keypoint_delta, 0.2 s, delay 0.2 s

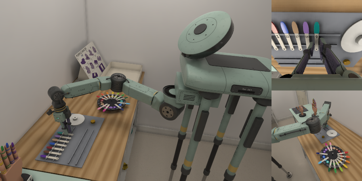R -348 811 892, 14 99 -2, 15 0 99, 17. Base. Camera 853, 3 50 87, 100 -7 0

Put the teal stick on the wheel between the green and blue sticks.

R499514500501499500501499500 B500500500
